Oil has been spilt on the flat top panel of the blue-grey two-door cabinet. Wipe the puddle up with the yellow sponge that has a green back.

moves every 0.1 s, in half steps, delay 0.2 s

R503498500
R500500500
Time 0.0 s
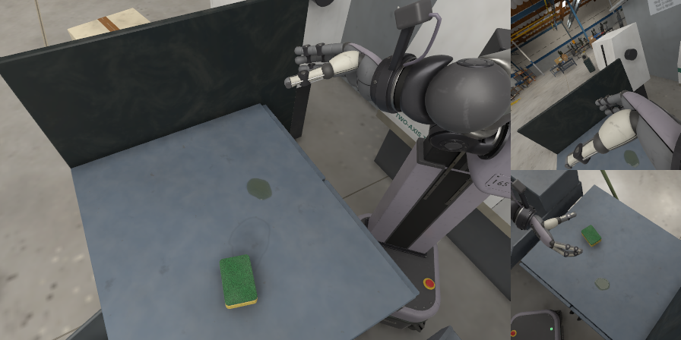C553 R515563341405526518523521595081t513490603i518589604m503590605r489590602e614562346

R488504499502494497500
R470514497509486492500
R447530494514474485500e477498507
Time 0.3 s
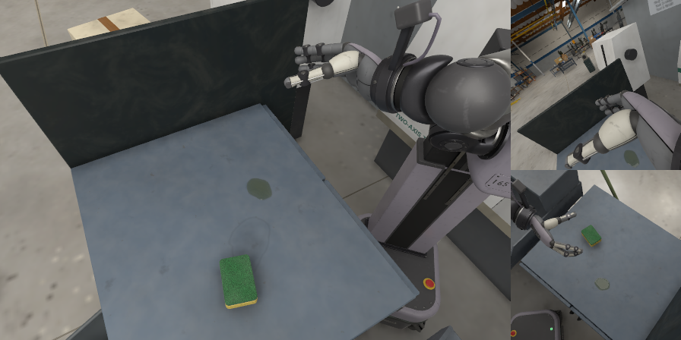C553 R514563341405526517523521595081t513490603i518589604m503590605r489590602e613562346

R422546490522462479500e465498508
R404564483528450474500e455500513
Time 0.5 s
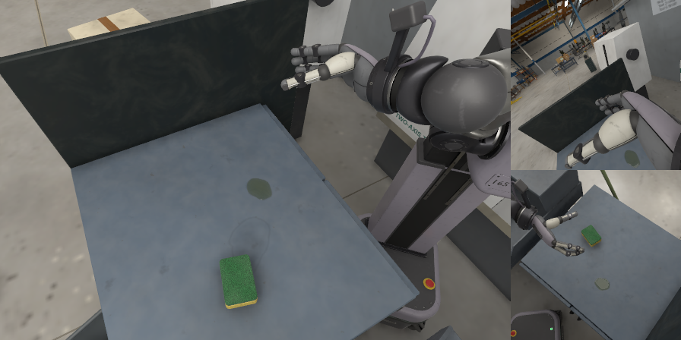C553 R512565340405528514519518596081t513490603i518589604m503590605r489590602e611562347

R392586476533438468500e442500518
R388606468537426466500e434502522
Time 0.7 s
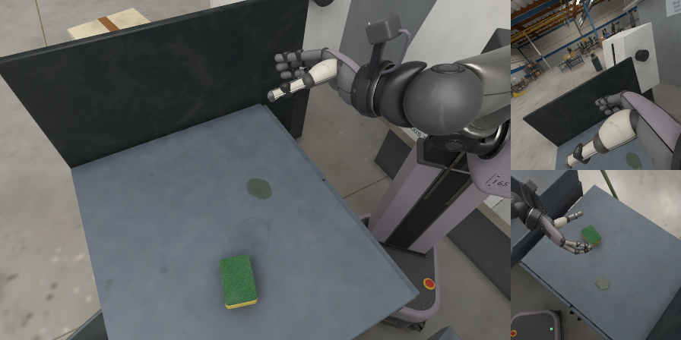C553 R505569339406533505509511599081t513490603i518589604m503590605r489590602e608562348

R391626460540416462500e429506526
R403644452541408464500e424510529
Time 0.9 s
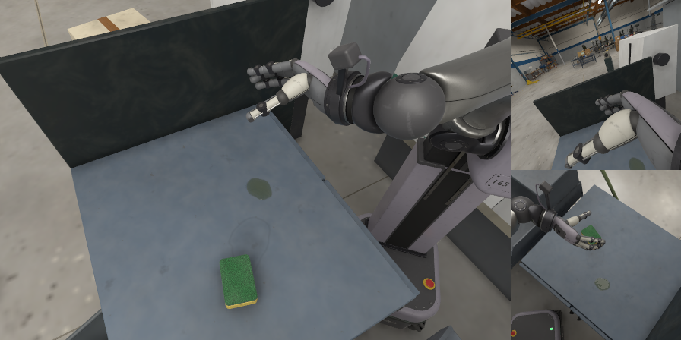C553 R495576336410542493492501600081t513490603i518589604m503590605r489590602e603562349

R422660444542400466500e418514533
R445668437539396470500e417518534
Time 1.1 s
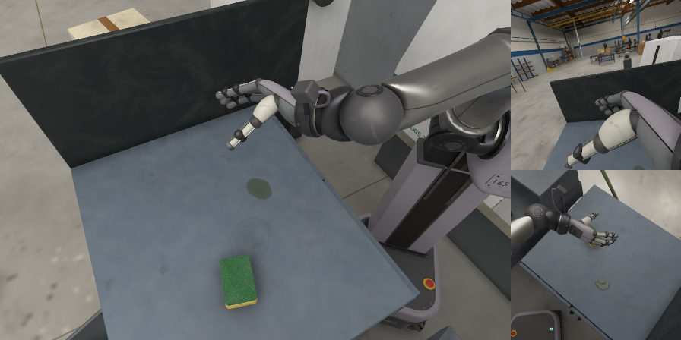C553 R486587333419554477469492595081t513490603i518589604m503590605r489590602e596562351

R472672435534394473500e419524535
R499666436527394478500e423528536
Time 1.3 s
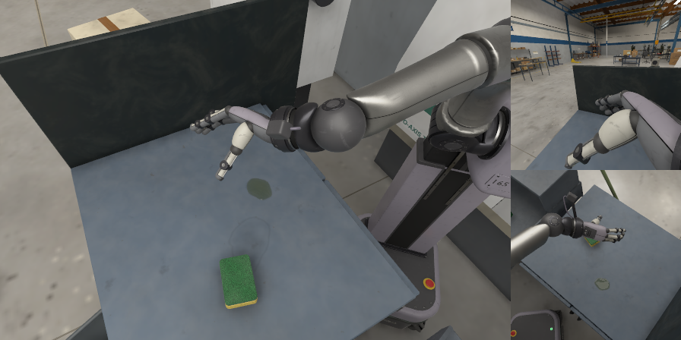C553 R480601328433565464442486581081t513490603i518589604m503590605r489590602e590564354

R523654439520396485500e428530537
R542636444512404491500e433530537
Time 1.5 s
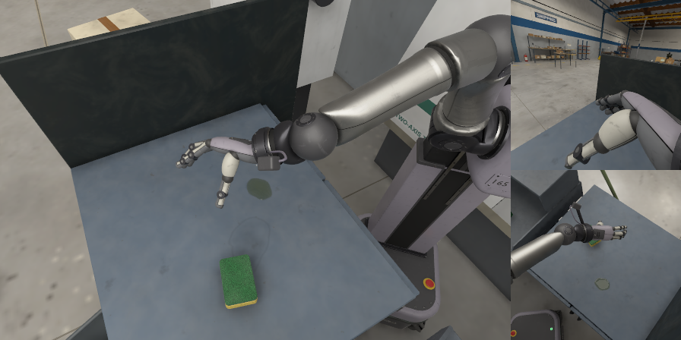C553 R478616322451574453420485558081t513490603i518589604m503590605r489590602e583566357

R554618451504412495500e440530534
R558596459498424499500e448530530
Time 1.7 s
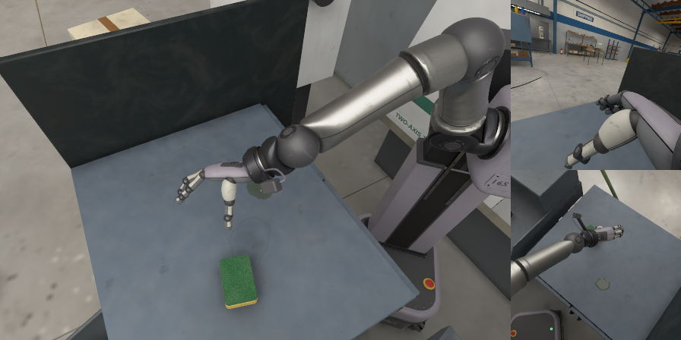C553 R480629316470578445406486532081t513490603i518589604m503590605r489590602e578568359

R556574468496438499500
R549552477494452501500
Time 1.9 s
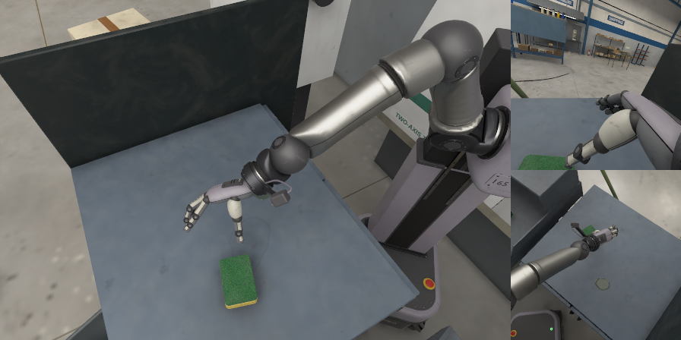C553 R485639312485579441401487508081t513490603i518589604m503590605r489590602e573571362

R537534486494468501500
R522518492
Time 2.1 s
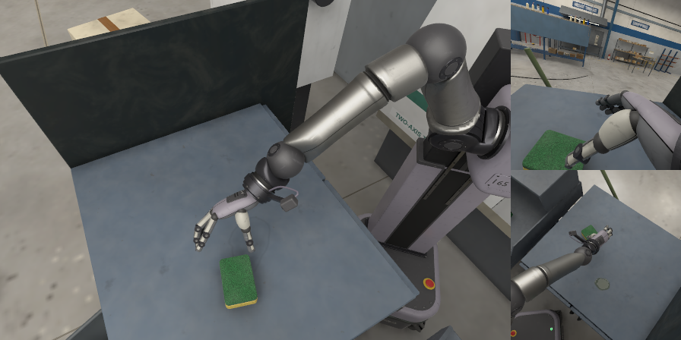C553 R489645310496578438401487490081t513490603i518589604m503590605r489590602e570573364

hold
R504502498500498500500
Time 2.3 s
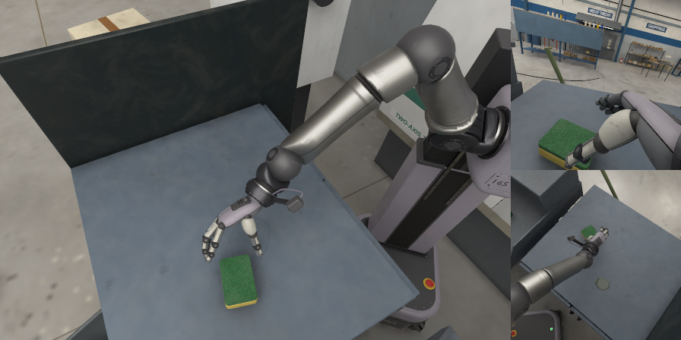C553 R492648308501577437403486482081t513490603i518589604m503590605r489590602e569574365

R503500500
R503498500
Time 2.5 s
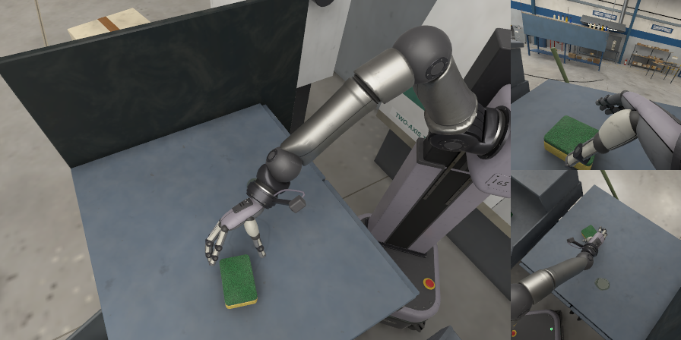C553 R493648308502577436403486480081t513490603i518589604m503590605r489590602e569574365

hold
hold
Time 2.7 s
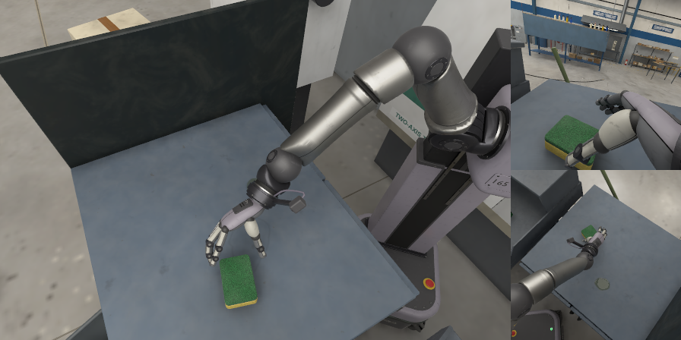C553 R493648308502577436403486480081t513490603i518589604m503590605r489590602e569574365

hold
R503496500
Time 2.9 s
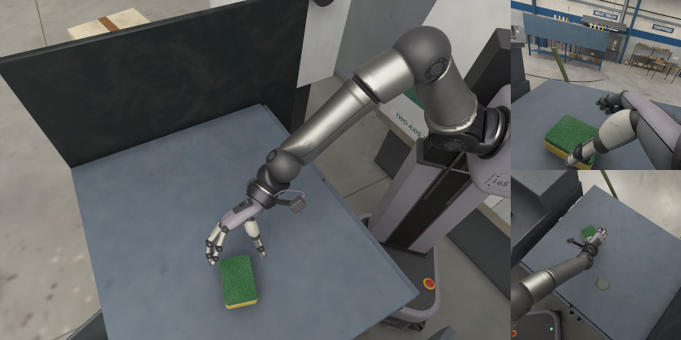C553 R493648308502577437403486480081t513490603i518589604m503590605r489590602e569574365

R506496499
hold
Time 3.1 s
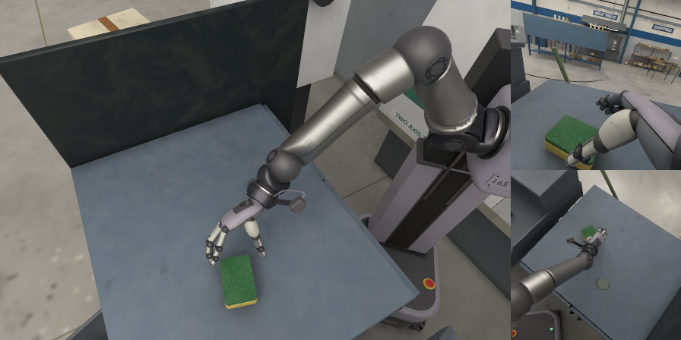C553 R493648308502577437403486480081t513490603i518589604m503590605r489590602e569574365

hold
hold
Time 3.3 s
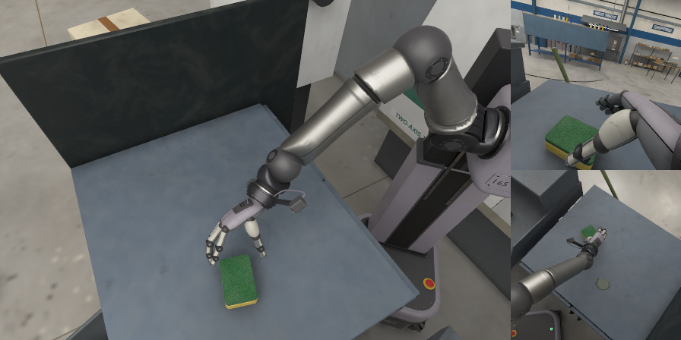C553 R493648308502577437403486480081t513490603i518589604m503590605r489590602e569573365

R501500498
R501512496e498508480
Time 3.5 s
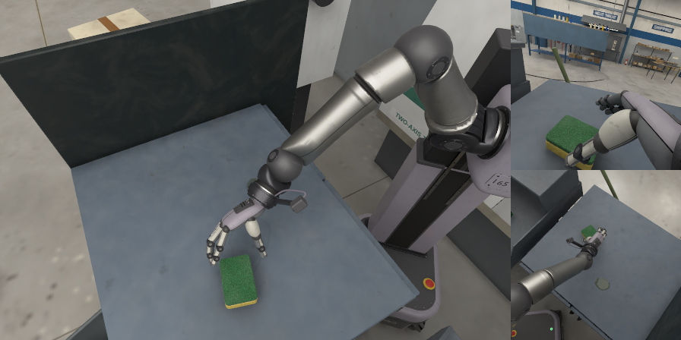C553 R494648308502577437403486480081t513490603i518589604m503590605r489590602e569573365

R501526488e495516461
R502546478e490528449
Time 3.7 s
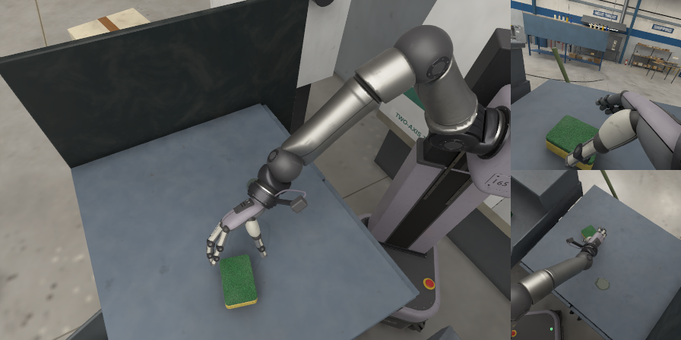C553 R493648308502577436403486480081t513490603i518589604m503590605r489590602e569574364

R501560470
R499560472
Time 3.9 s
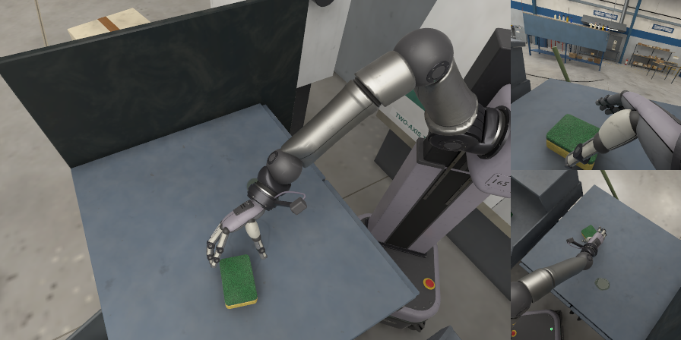C553 R493651307502577437403486480081t513490603i518589604m503590605r489590602e569575360

R500550477
R503532487
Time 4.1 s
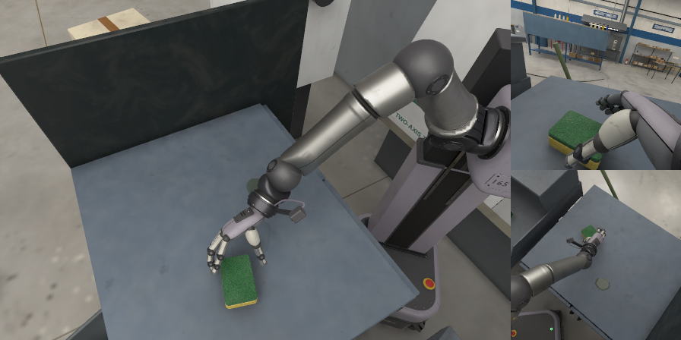C553 R493656304502577437403486480081t513490603i518589604m503590605r489590602e567579356

hold
hold
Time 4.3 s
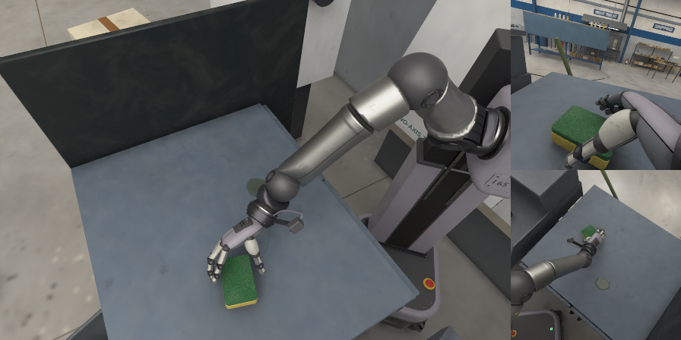C553 R493660302502577437403487480081t513490603i518589604m503590605r489590602e566581354

hold
hold
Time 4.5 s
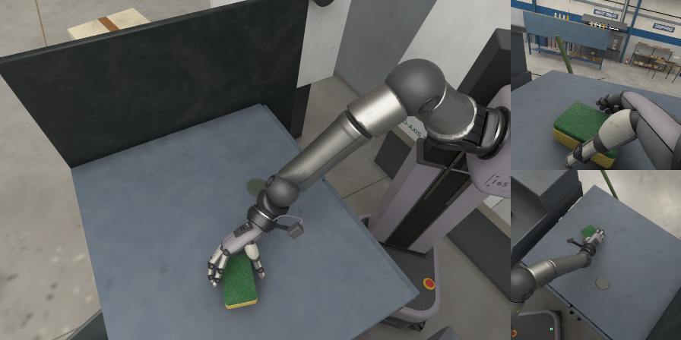C553 R493661302502577437403486480081t513490603i518589604m503590605r489590602e566581353

Rt500508501i500492501m500492500r500492500
Rt500512501i500488501m500488500r500488500
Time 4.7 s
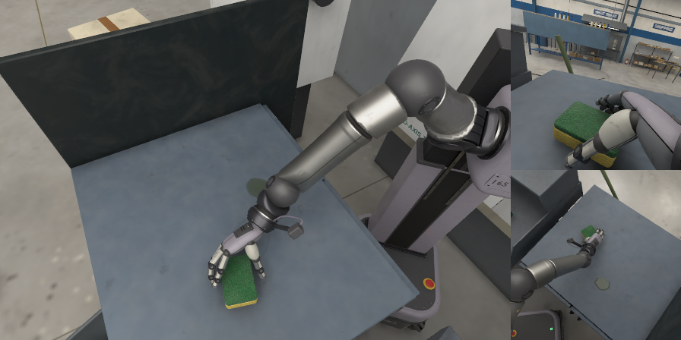C553 R493661302502577436403486480081t513490603i518589604m503590605r489590602e566581353

Rt500511501i500487501m500488500r500488500
Rt500512500i500489500m500488500r500488500
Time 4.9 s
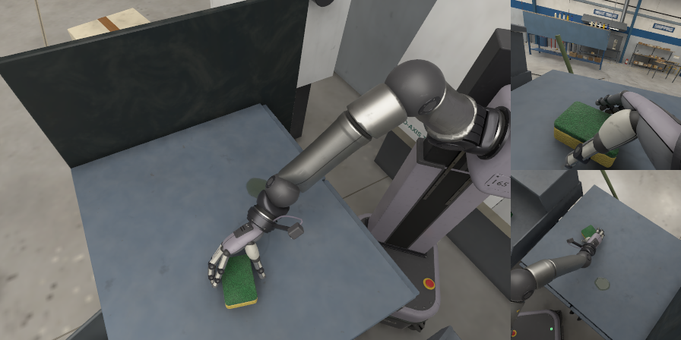C553 R493661302502577437403486480078t513494604i518584605m503585605r490586602e566581353

Rt500503500i500499500m500499500r500494500
Rt500510500i500496500m500498500r500495500
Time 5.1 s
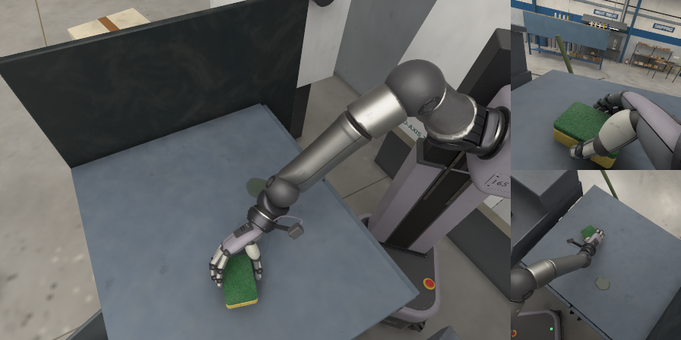C553 R493661302502577437403486480063t513501605i518576606m503578605r490578602e566581353

Rt500516500i500493500m500496500r500496500
Ri500491500
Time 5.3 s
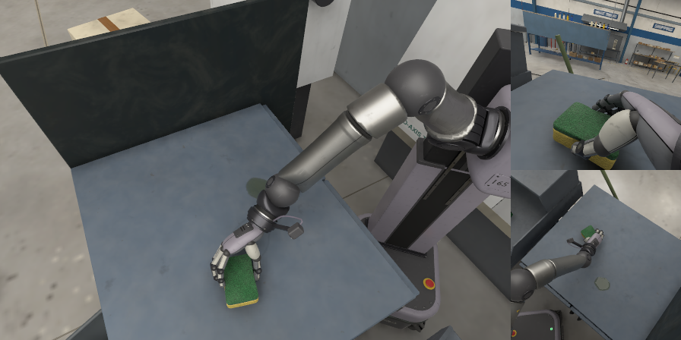C553 R493661302502577437403486480060t513503605i518575606m503575605r489574602e566581353

R503488502t500514499i500492500m500495500r500495500
R505470509t500513498i500492499m500494499r500493500
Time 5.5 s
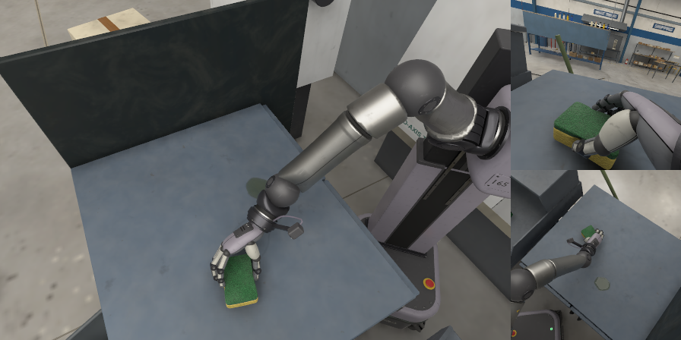C553 R493661302502577437403486480051t513509605i518571606m503574605r489573602e566581353

R512458533500504500500t500509498i500494499m500494499r500492500
R523452569500514500500t500506499m500494499r500492500
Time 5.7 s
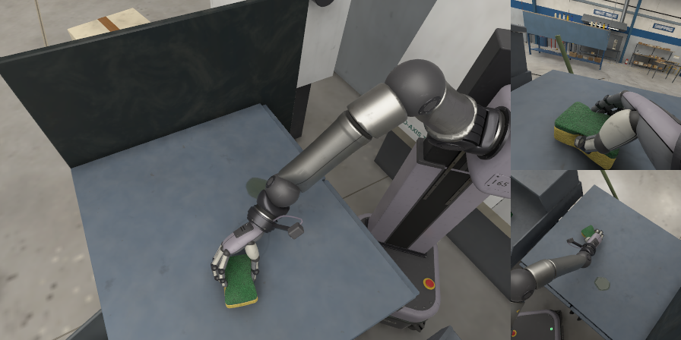C553 R493661302502577437403486480045t513513605i518568606m503572605r489571602e566580354

R532464602500524500500t500504500r500492500
R541486623500532500500t499503500i500498500m500497500e551458497
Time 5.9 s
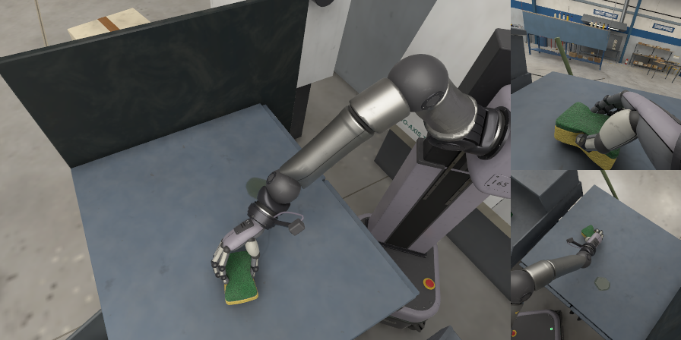C553 R494657305501577437403486481041t513514604i518566605m503569605r489568603e569577356

R543506633500536500500t499503500e546474477
R543518636500536500500t499503499i500499500
